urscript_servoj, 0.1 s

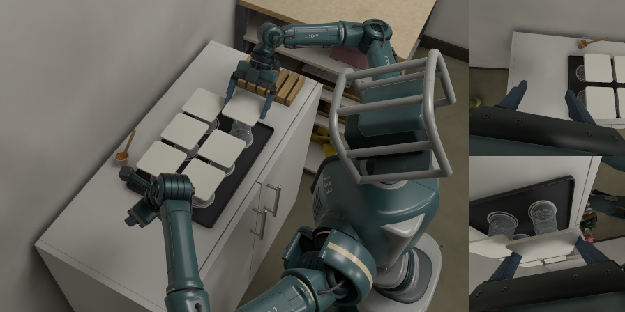R joints 91 63 -83 104 -57 72 127, 442 -184 918, -1 63 -77, -100 -1 0, 101. L joints 133 64 -114 119 -87 73 44, 469 261 991, 50 -9 -86, -17 -99 0, 76. Torso joints 263. Base. Camera 26 707 2002, 27 -54 -80, -88 -48 3
servoj([1.5814, 1.1042, -1.4551, 1.8213, -1.0013, 1.2500, 2.2200]) # right
rq_move(22) # right
servoj([2.3289, 1.1231, -1.9959, 2.0692, -1.5258, 1.2685, 0.7638]) # left
rq_move(80) # left
set_torso([0.263])
set_base([0.000, 0.000, 0.0000])

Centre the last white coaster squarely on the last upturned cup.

servoj([1.5507, 1.0804, -1.4691, 1.8434, -1.0234, 1.1963, 2.2409]) # right
rq_move(44) # right
set_base([0.000, 0.000, -0.0001])
